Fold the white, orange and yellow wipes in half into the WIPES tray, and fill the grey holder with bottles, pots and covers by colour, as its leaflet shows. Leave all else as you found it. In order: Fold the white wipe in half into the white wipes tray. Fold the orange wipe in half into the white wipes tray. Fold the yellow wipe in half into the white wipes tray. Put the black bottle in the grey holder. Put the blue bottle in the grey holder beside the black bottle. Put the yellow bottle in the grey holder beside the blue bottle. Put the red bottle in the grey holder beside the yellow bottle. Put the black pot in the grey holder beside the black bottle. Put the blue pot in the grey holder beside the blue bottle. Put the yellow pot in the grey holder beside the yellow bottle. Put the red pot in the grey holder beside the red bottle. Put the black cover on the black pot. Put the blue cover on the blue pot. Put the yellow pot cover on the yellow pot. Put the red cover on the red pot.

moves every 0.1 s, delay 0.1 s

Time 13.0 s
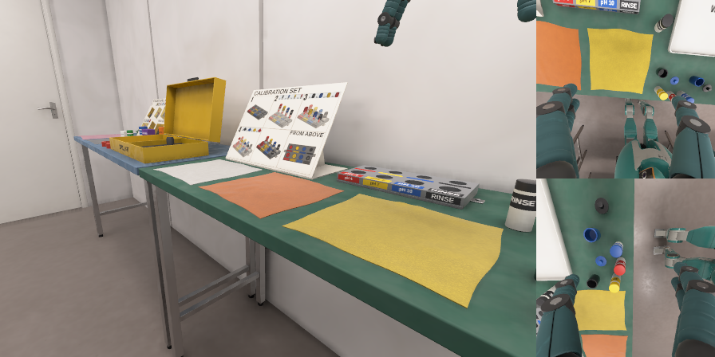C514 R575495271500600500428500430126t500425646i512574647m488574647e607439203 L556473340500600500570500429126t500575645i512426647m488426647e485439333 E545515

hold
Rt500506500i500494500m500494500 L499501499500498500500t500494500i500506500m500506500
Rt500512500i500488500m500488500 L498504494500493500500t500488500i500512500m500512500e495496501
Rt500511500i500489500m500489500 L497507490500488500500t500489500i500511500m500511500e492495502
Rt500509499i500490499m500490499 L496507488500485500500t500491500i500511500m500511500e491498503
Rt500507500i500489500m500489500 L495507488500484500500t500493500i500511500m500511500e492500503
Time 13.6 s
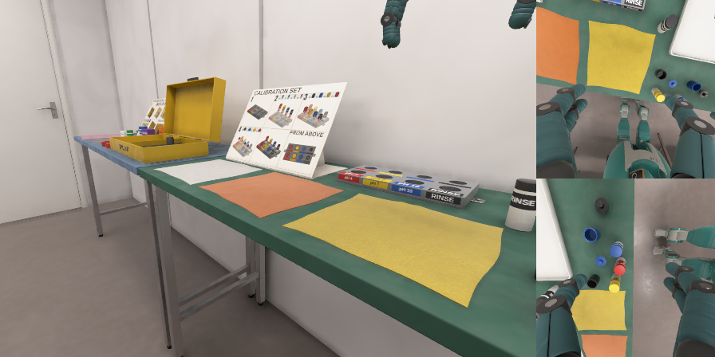C514 R575495271500600500428500430108t500437646i512562647m488562647e607439203 L555475337500600500578500438108t500563646i512438647m488438647e483438334 E545515

Rt500506500i500489500m500489500 L496507488499485500500t500494500i500511500m500511500e493500503
Rt500506500i500488500m500488500 L496508488499485500500t500494500i500511500m500511500
Rt500507500i500489500m500489500 L496509488500485500500t500494500i500511500m500511500
Rt500507500i500489500m500489500 L496507488500485500500t500493500i500511500m500511500
Rt500508500i500495500m500495500 L496507488500485500500t500492500i500504500m500504500
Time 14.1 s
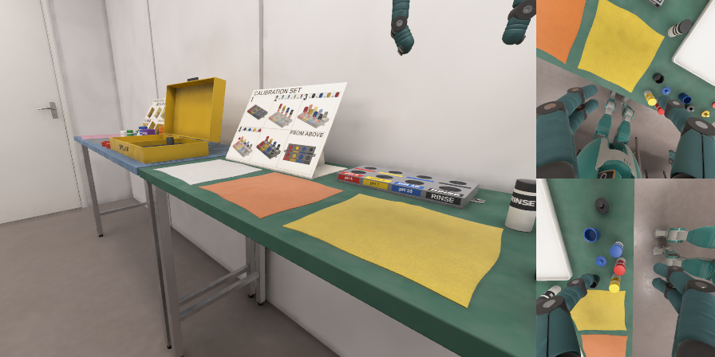C514 R575495271500600500428500430080t500447646i512544647m488544647e607439203 L553479330500600500593500463081t500553646i512455647m488455647e480438335 E545515

Rt500509500i500495500m500495500 L496507488500485500500t500491500i500505500m500505500
Rt500509500 L496508488500486500500t500491500
Rt500499500i500498500m500498500 L496508488500486500500t500502500i500501500m500501500
Rt500509499i500490499m500490499 L496507488500485500500t500492499i500510499m500510499
Rt500504500i500499500m500499500 L496507488499485500500t500496500i500501500m500501500
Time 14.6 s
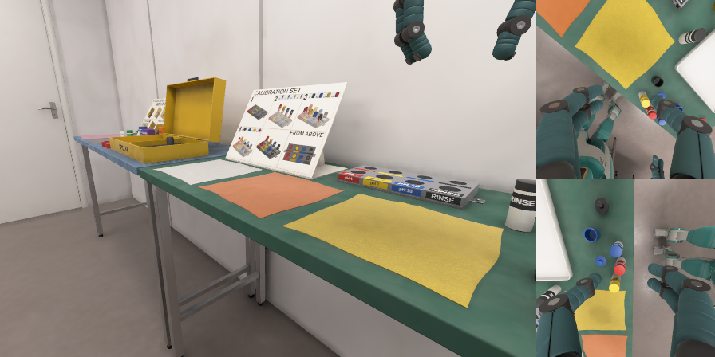C514 R575495271500600500428500430065t500456646i512538647m488538647e607439203 L550483324500600500599500489067t500545646i512461647m488461647e478438336 E545515

Rt500512498i500493499m500493499 L496507487499485500500
Rt500499500i500504500m500504500 L496507487500485500500t500499500
Rt500498500 L497507488500485500500
L497507488500485500500
L496508488500485500500
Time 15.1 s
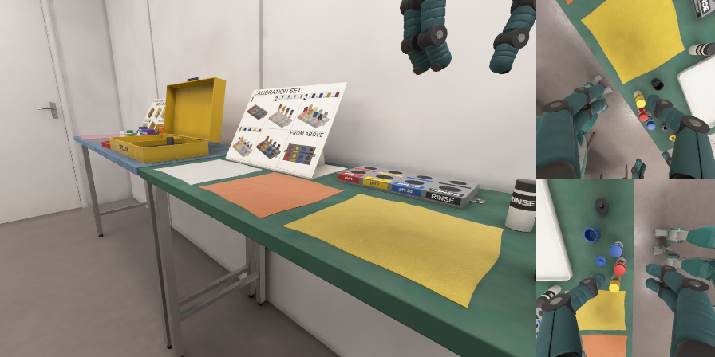C514 R575495271500600500428500430058t500462645i512537646m488537646e607439203 L548487317500600500598500518060t500539646i512462647m488462647e476438337 E545515

L496507488500486500500
L496507488500486500500
L496507488500485500500e498495498
L496508488500485500500e498496499
L496507488500485500500
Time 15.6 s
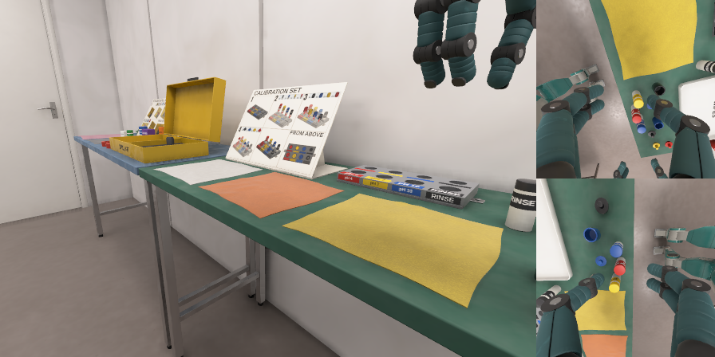C514 R575495271500600500428500430059t500461645i512538646m488538646e607439203 L546491311500600500590500544060t500539646i512462647m488462647e476437336 E545515

L496507488500485500500
L496507487500485500500e500502501
L496508487499486500500e502506502
L497507490499487500500e502504501
L499503495e501499499
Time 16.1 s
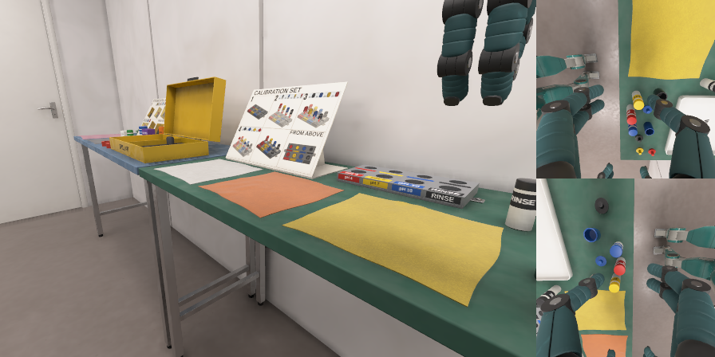C514 R575495271500600500428500430059t500461645i512538646m488538646e607439203 L544495304500600500575500566060t500539646i512462647m488462647e476438337 E545515

R500501500499500500500 L499502498500498500500
hold
hold
hold
B500501500
B501503500
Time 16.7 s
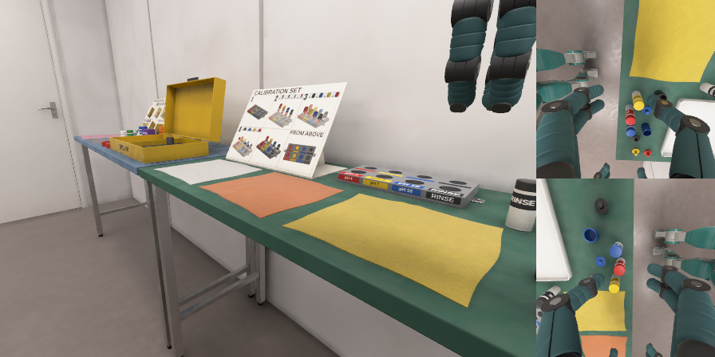C514 R575495271500600500428500430059t500461645i512538646m488538646e607439204 L544495303500600500572500570060t500539646i512462647m488462647e476438336 E545515

B501505500
L500500501 B501507500
B502509500
B503511500
B503513500
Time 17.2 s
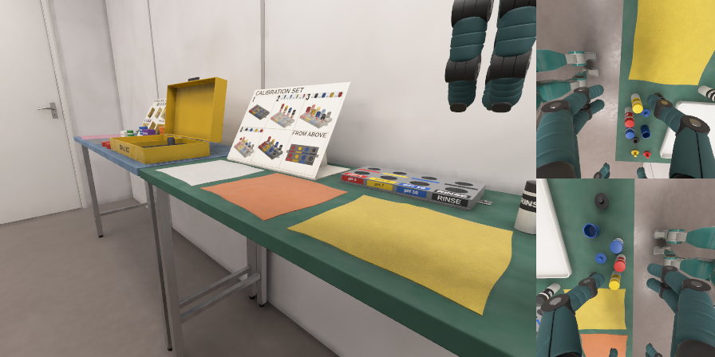C514 R575495271500600500428500430059t500461645i512538646m488538646e607439203 L544495303500600500572500570060t500539646i512462647m488462647e477438336 E545515

B503515500
B503516500
B503518500
B504520500
B505522500
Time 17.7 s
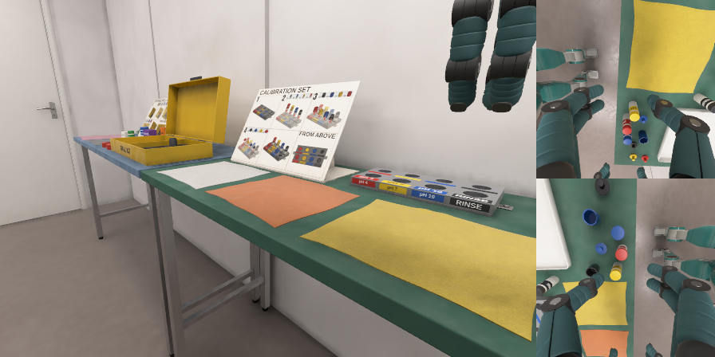C514 R575495271500600500428500430059t500461645i512538646m488538646e607439203 L544495303500600500572500569060t500539646i512462647m488462647e477438336 E545515

B505523499
B505525499
B506526500
B506528500
B506529500
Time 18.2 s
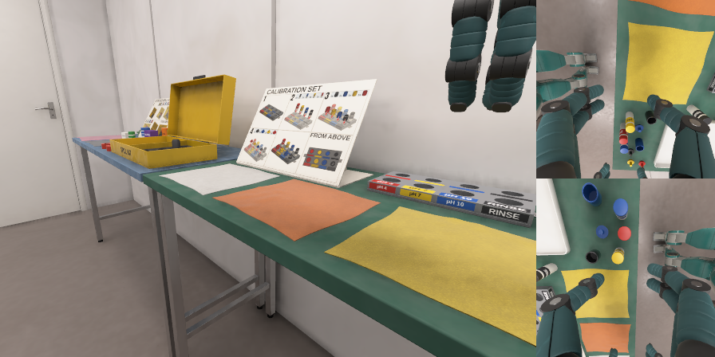C514 R575495271500600500428500430059t500461645i512538646m488538646e608439202 L544495303500600500572500569060t500539646i512462647m488462647e477438335 E545515

B506531500
B507532500
B507533500
B507534500
B507535499
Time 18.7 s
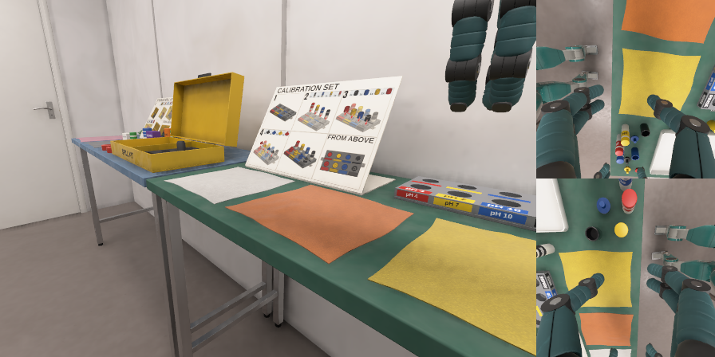C514 R575495271500600500428500430059t500461645i512538646m488538646e608439202 L544495303500600500572500569060t500539646i512462647m488462647e477438335 E545515

B508536499
B508537500
B508538500
B508539500
B508540500
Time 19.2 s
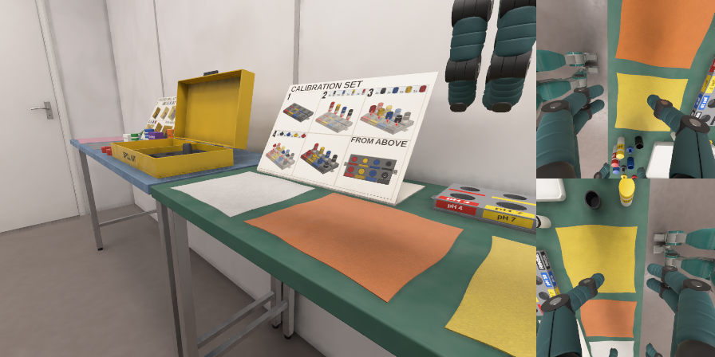C514 R575495271500600500428500430059t500461645i512538646m488538646e608439202 L544495303500600500572500569060t500539646i512462647m488462647e477438335 E545515

B508540500
B508540499
B509541499
B509541500
B509541500
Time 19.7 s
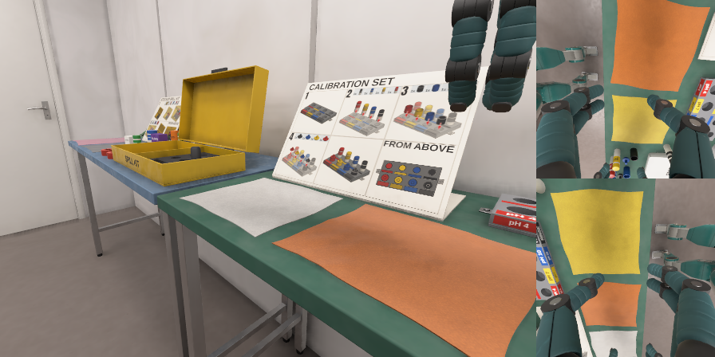C514 R575495271500600500428500430059t500461645i512538646m488538646e608439202 L544495303500600500572500569060t500539646i512462647m488462647e477438335 E545515

B508541500
B508542500
B508542500
B509541499
B509540499
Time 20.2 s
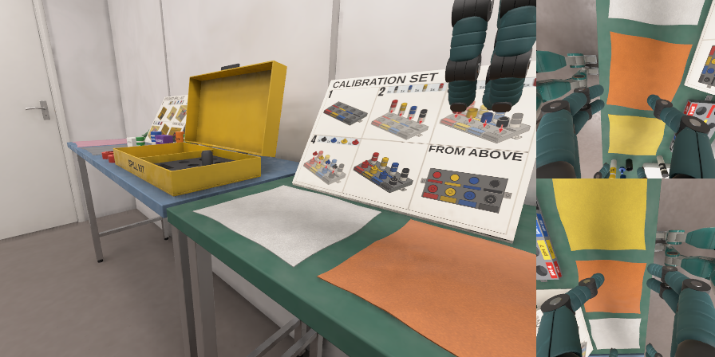C514 R575495271500600500428500430059t500461645i512538646m488538646e608439202 L544495303500600500572500569060t500539646i512462647m488462647e478438335 E545515

B509540500
B508540500
B508540500
B508539500
B508538500
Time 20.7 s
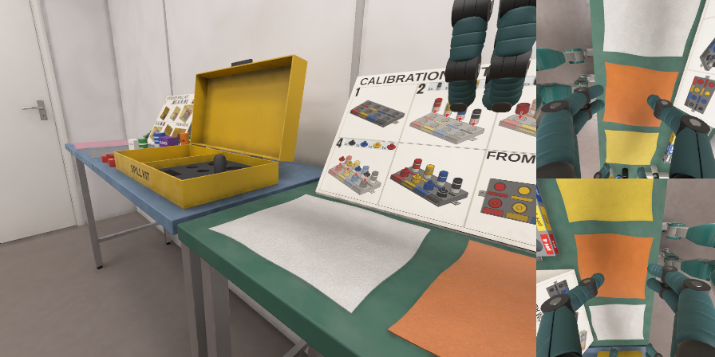C514 R575495271500600500428500430059t500461645i512538646m488538646e608439202 L544495303500600500572500569060t500539646i512462647m488462647e478438335 E545515

B508537499
B508536499
B507536500
B507535500
B507533500
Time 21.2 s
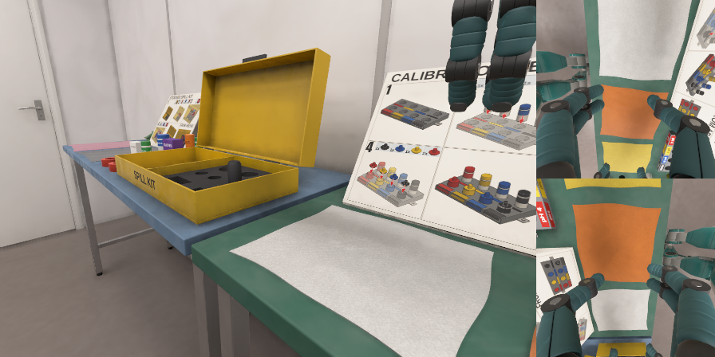C514 R575495271500600500428500430059t500461645i512538646m488538646e608439202 L544495303500600500572500569060t500539646i512462647m488462647e477438335 E545515

B507532500
B506531500
B506529500
B506528500
B506527500
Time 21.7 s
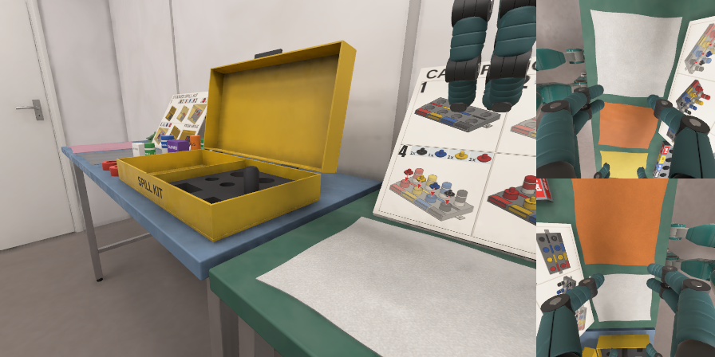C514 R575495271500600500428500430059t500461645i512538646m488538646e608439202 L544495303500600500572500569060t500539646i512462647m488462647e477438335 E545515

B505525499
B505523499
B504522500
B504520500
B504518500
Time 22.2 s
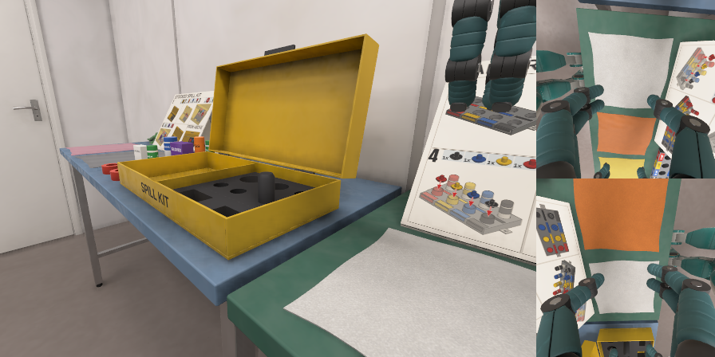C514 R575495271500600500428500430059t500461645i512538646m488538646e607439203 L544495303500600500572500569060t500539646i512462647m488462647e477438336 E545515

B504517500
B503515500
B503513500
B502511500
B502509500
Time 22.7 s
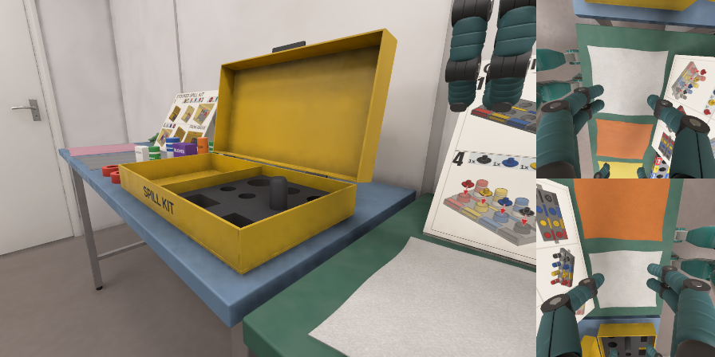C514 R575495271500600500428500430059t500461645i512538646m488538646e607439203 L544495303500600500572500569060t500539646i512462647m488462647e477438336 E545515

B501507500
B501505500
B501503500
hold
hold
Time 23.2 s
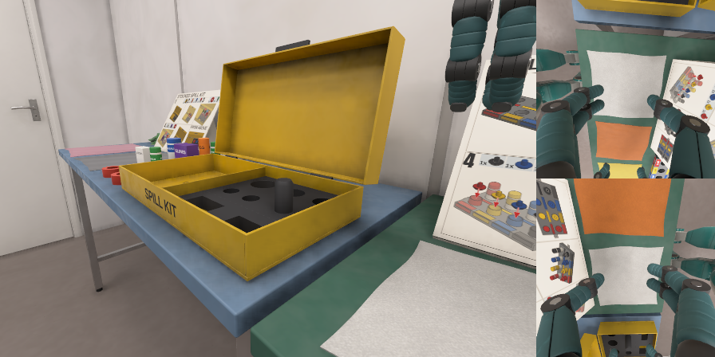C514 R575495271500600500428500430059t500461645i512538646m488538646e607439203 L544495303500600500572500569060t500539646i512462647m488462647e476438336 E545515

hold
hold
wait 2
E493501
E471503
E438507
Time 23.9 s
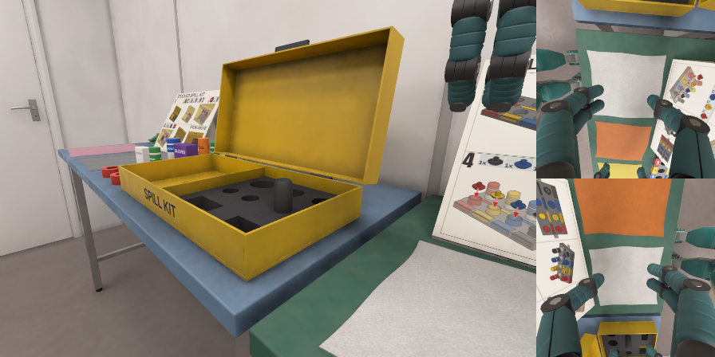C514 R575495271500600500429500430059t500461645i512538646m488538646e607439204 L543495303500600500572500570060t500539646i512462647m488462647e476438336 E545515

E405511
E382513
E375514
E385513
E413510
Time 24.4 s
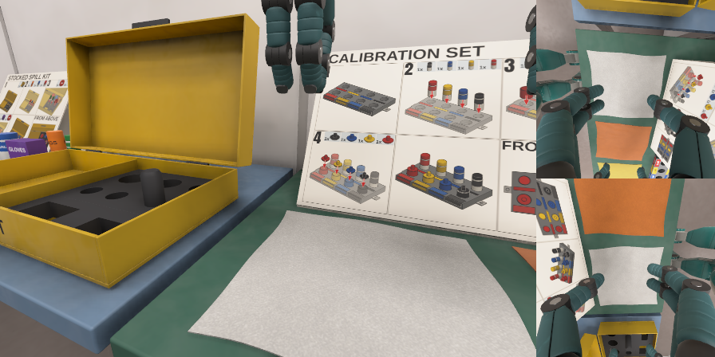C517 R547494301500600500469500405059t500461645i512538646m488538646e606437256 L504494315500600500532500595060t500539646i512462647m488462647e429436314 E518518

E448506
hold
hold
hold
hold
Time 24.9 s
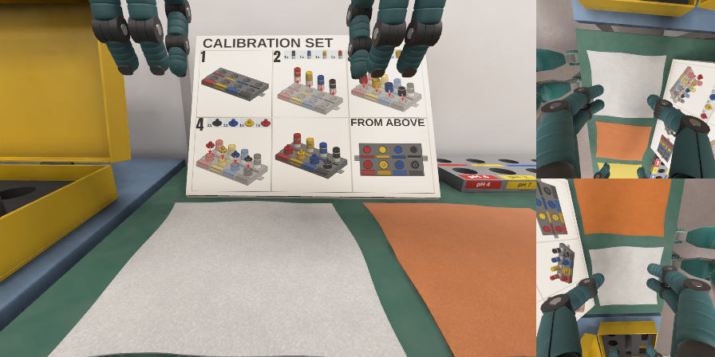C519 R523493312500600500499500400059t500461645i512538646m488538646e593437287 L478493313500600500502500600060t500539646i512462647m488462647e406436289 E500520

hold
hold
R498512500t500505500i500495500m500495500 L498512500t500495500i500505500m500505500
R495523500t500508499i500494499m500494499 L496523500t500491499i500507499m500507499
R494529500t500503500i500497500m500497500 L494529501t500497500i500503500m500503500
R494528500t500508499i500494500m500494500 L494528501t500491498i500507499m500507499
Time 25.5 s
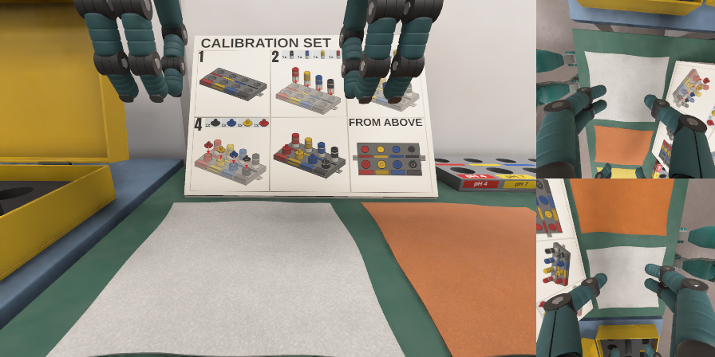C519 R521500313500600500499500400050t500467645i512533646m488533646e592439288 L476500313500600500502500600049t500533645i512467646m488467646e405438289 E500520

R495528499t500499501i500500501m500500501 L495528500t500501500i500500501m500500501
R495528499 L495527500i500499500m500499500
R494528500 L495528500
R494528500i500501500m500501500 L495528501
R495528500 L495528501
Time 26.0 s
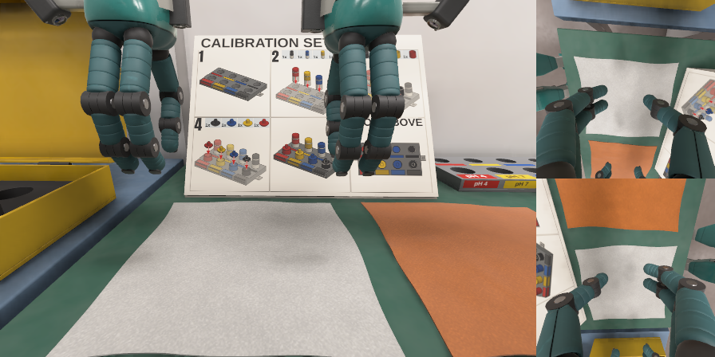C519 R518515313500600499499499400049t500466646i512533647m488533647e589446292 L473515313500600500502500600049t500534645i512467647m488467647e403445290 E500520

R495528500 L495528500e497510501
R495528500e493511505 L495527500
R494526500 L495525500
R497516500501501500500 L496516500
R499506500 L499506500
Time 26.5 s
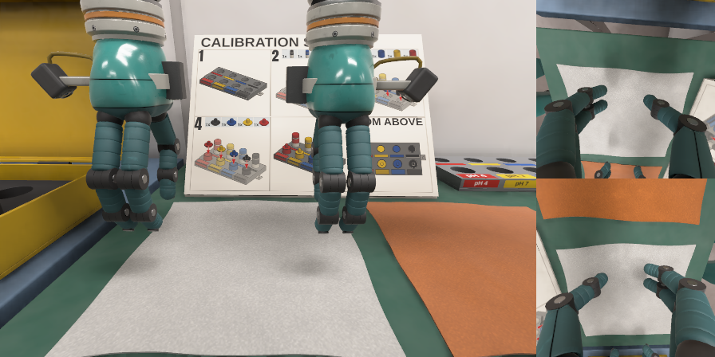C519 R515529313500600499499499400050t500466646i512533647m488533647e586453295 L471529314500600500501500600050t500534645i512467647m488467647e401452291 E500520

hold
hold
R500507500 L500507500
R500514501 L500514500
R500518501 L500518500
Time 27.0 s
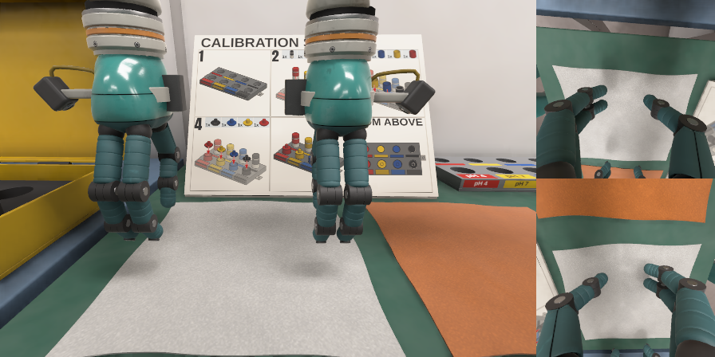C519 R515532313500600500498500400050t500466646i512533647m488533647e586455295 L471532314500600500501500600050t500534645i512467647m488467647e401453291 E500520

R500516500 L500516501
R500512500 L500512500
R500507500 L500507500
R500504500 L500504500
R500503500 L500503500
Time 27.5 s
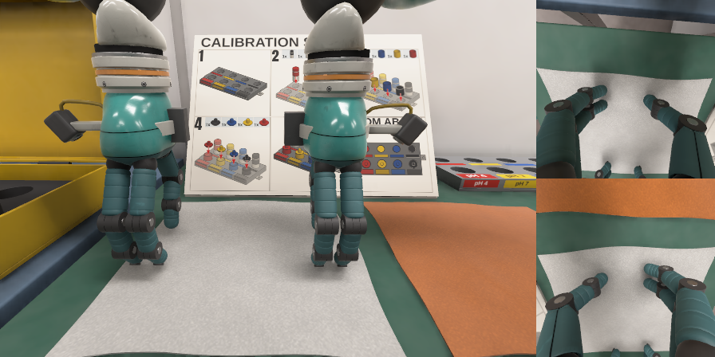C519 R515538313500600500498500400050t500466646i512533647m488533647e585459296 L471538314500600500501500600050t500534645i512467647m488467647e402457292 E500520

R500504500 L500504500
R500504500 L500504500
hold
hold
hold
L500501500
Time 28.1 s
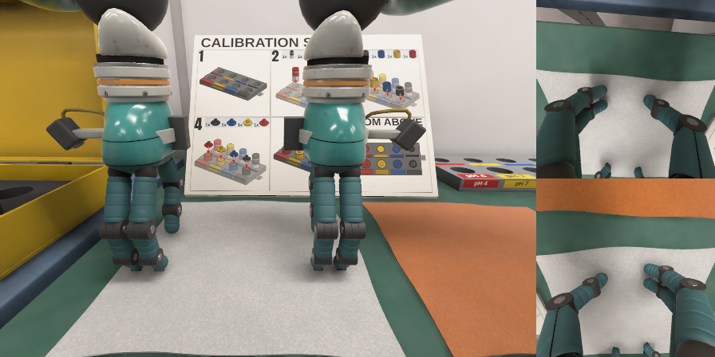C519 R515539313500600500498500400050t500466646i512533647m488533646e585460296 L471540314500600500501500600050t500534645i512467647m488467647e402458293 E500520

L500502500
hold
Rt500501499 Lt500498500i500503500m500503500
Rt500509498i500494499m500494499 Lt500494499i500505499m500505499
Rt500517496i500487498m500488498 Lt500498500i500502500m500502500
Rt500522494i500483496m500482496 Lt500494499i500506499m500505499
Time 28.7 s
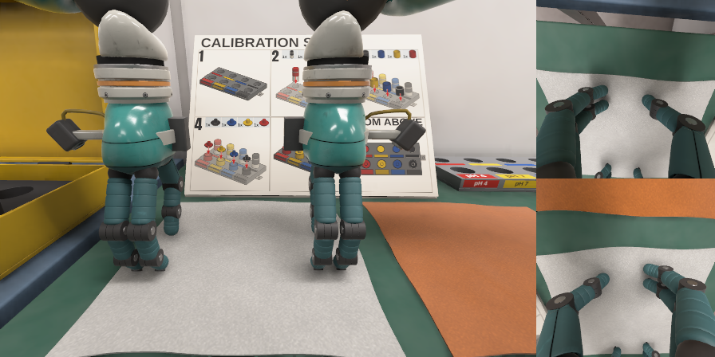C519 R515539313500600500498500400043t500471644i512531646m488532646e585460296 L471540314500600500501500600044t500530645i512469646m488469646e402458293 E500520

Rt500517494i500484496m500483496 Lt500499501i500503501m500503501
Rt500489503i500506502m500505502 Lt500491498i500507499m500507499
Rt500483506 Lt500481494i500515497m500516497
Rt500485505i500510503m500510503 Lt500502500i500501500m500501500
Ri500507502m500508502
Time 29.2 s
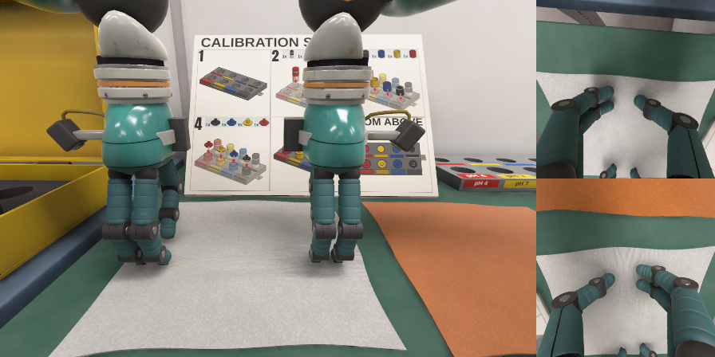C519 R515539313500600500498500400032t500474645i512523645m488523645e585460296 L471540314500600500501500600020t500517642i512479645m488479645e402458293 E500520

Ri500507501 L500500500i500493502
R500500500i500507501m500507501 Li500495501m500495501
Ri500507501m500507501 Lt500502501i500495501m500496501
Rm500507501 Lm500496501
Rt500499500i500504501 Li500495501m500496501
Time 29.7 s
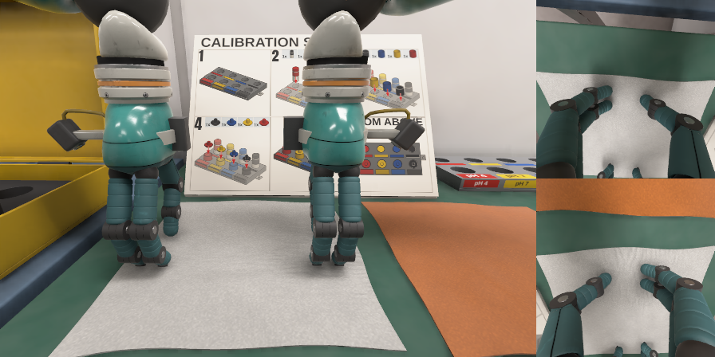C519 R515539313500600500498500400040t500472645i512529646m488529646e585460296 L471540314500600500501500600038t500529645i512473646m488474646e402458293 E500520

Rm500504501 Lm500496501
Ri500503501 Li500496501m500496501
R500502499499500500500m500502501 L500502499499500500500m500496501
Ri500502501 L500503499498500500500i500497501
R500503499498500500500 Lm500496501
Ri500502501m500502501 L500504498498501500500i500497501m500496501
Lm500496501
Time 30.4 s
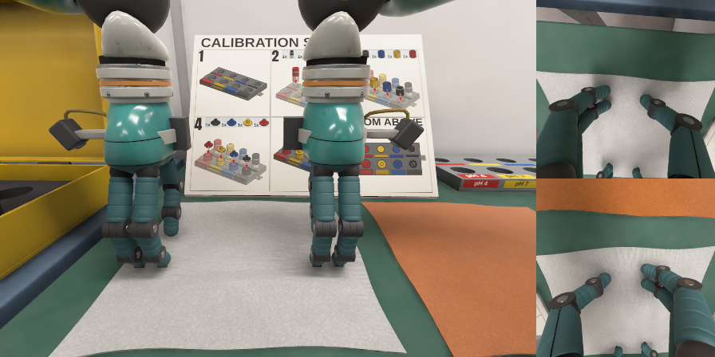C519 R515539313500600499498499400041t500471645i512529647m488529647e584460296 L471540314500600499501501600039t500529645i512471647m488472647e402459293 E500520

R500503498m500501501
Ri500502501 Li500498501
hold
Rt500505500i500495500m500495500 Lt500496500i500505500m500505500
Ri500494500m500494500 Li500506500
Rt500505500 Lt500495500m500506500
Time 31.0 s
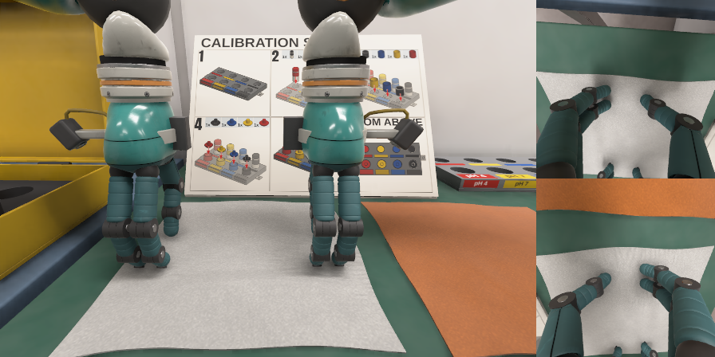C519 R515539313500600498498498400038t500472646i512527647m488527647e584460296 L471540314500600498502502600039t500529645i512472647m488473647e402459293 E500520

Rt500505500i500494500m500494500 Lt500499500i500506500m500506500
Rt500505500i500493500m500494500 Li500506500m500506500
Rt500506499i500493499m500493499 L500505500499500500500i500507499m500507499
Rt500506500i500498499m500493499 Lt500499500i500507499m500507499
Rt500506500m500493499 Li500507499m500507499
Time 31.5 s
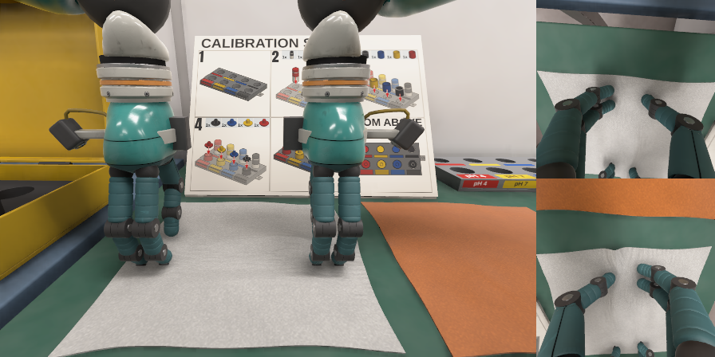C519 R515539313500600497498497400028t500478646i512524647m488522647e584460297 L471540314500600498502502600035t500530646i512477647m488479647e402459293 E500520

Rt500505500m500494500 Li500506500m500506500
Rt500506500m500495500 Li500506500m500506500
Rt500506500m500495500 Li500506500m500503500
Ri500499500m500494500 L500505500i500507499m500501499
Rt500507499m500494500 Li500504499
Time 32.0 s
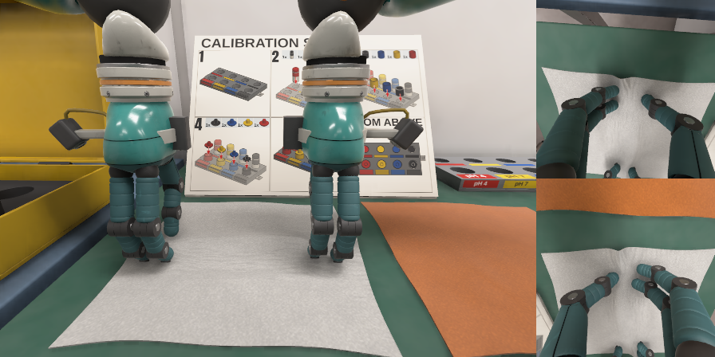C519 R515539313500600499498499400019t500482646i512523647m488515647e585460297 L471540314500600498502502600030t500531646i512483648m488483647e402459293 E500520

Rt500508499m500494500 Lt500488497i500510496m500510496
Rm500494499 Lt500476492i500519492m500519493
Rt500502499m500493499 Lt500467486i500525488m500524489
Rt500508497i500495499m500494498 Lt500474488i500520491m500519491
Rt500519491i500485496m500487494 Lt500483492i500515493m500514494
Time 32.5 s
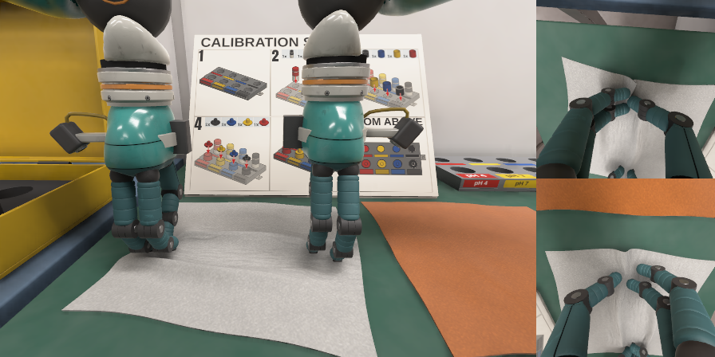C519 R515539313500600499498499400012t500486646i512523647m488507647e585460296 L471541313500600498502502600000t500510639i512498641m488501640e403459293 E500520

Rt500529483i500477491m500481489 Li500516493
Rt500528482i500477490m500478487 Lt500484492m500510496
R501503500t500525484i500485493 Li500517492m500511495
Ri500488495 Lt500483491i500518492
Lt500482491i500518491m500511494
Lt500481490i500518491m500512494
Li500519490m500512493
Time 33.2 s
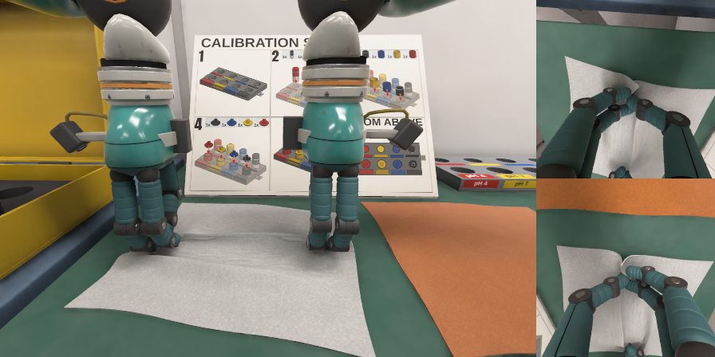C519 R515539313500600498498498400000t500497642i512508642m488505645e585460296 L471540313500600498502502600000t500509641i512499643m488506641e403459293 E500520

Lt500481489
Lt500480489i500520490m500513492
R501501500 L499500501
R501498500 L499496501
R501494500 L499493501t500479488i500520489m500513492
R501491500 L500491501i500521488m500514492
R500490500 L500490500
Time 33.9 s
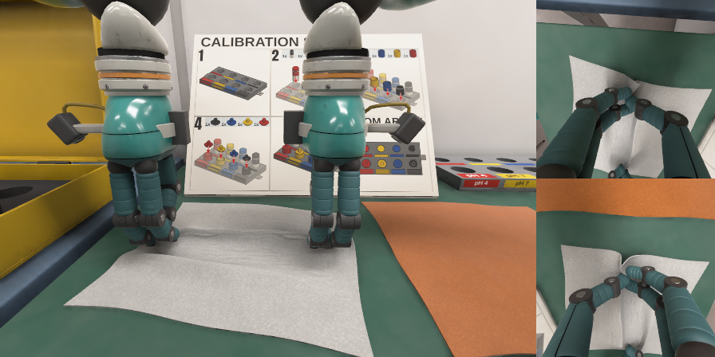C519 R515537313500600498498498400000t500497642i512508642m488506646e585459296 L471538313500600498502502600000t500508641i512500645m488505642e402458293 E500520

R500491500 L499490500m500515491
R500491500 L500489500t500481489i500521487
R500491500 L501489500
R500491500 L501490500
R500491500 L500490500m500515491
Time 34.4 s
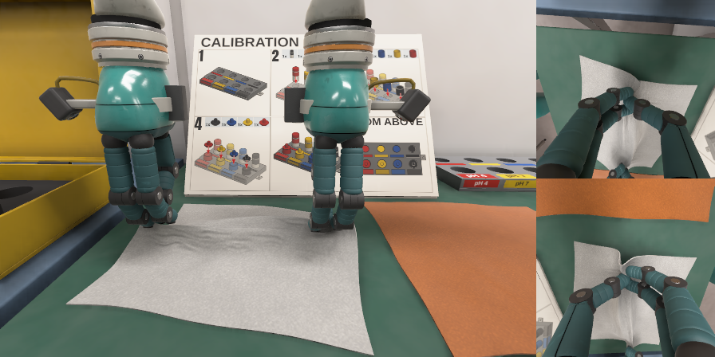C519 R515532313500600498498498400000t500497642i512508642m488505646e585456296 L471532313500600498502502600000t500506641i512502645m488507642e402455292 E500520

R500493500 L499492500
hold
R500499500 L500500500t500481489i500521487
hold
Lt500480488
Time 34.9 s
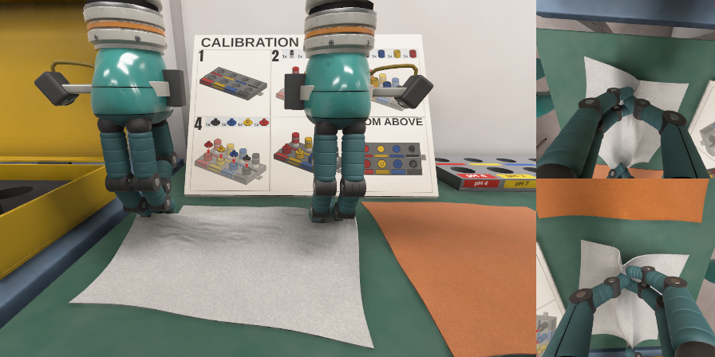C519 R515529313500600498498498400000t500497642i512508642m488505646e586455295 L471530313500600498502502600000t500506641i512503645m488507642e401454291 E500520

L500500500
R500503501 L500502500
R500508502 L500508501
R500512503 L500513502
R500512503 L500514503
R500512503 L500513503
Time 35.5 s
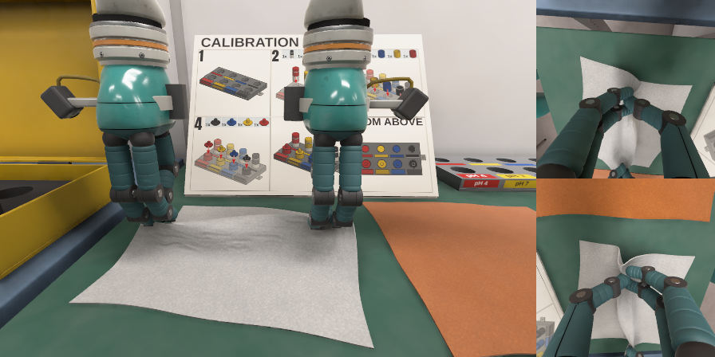C519 R515533314500600498498498400000t500497642i512508642m488505646e585457296 L471533314500600497502503600000t500506641i512503645m488507642e402455292 E500520

R500512503 L500513502
R500510503t500520488i500489496m500480489 L500511502t500482489i500518488m500512492
R500505502t500506496i500498500m500493495 Lt500494497i500503495m500498499
Rt500488502i500509503m500509500 Lt500510503i500484500m500479504
Rt500480504i500513504m500516501 Lt500517504i500478501m500473504
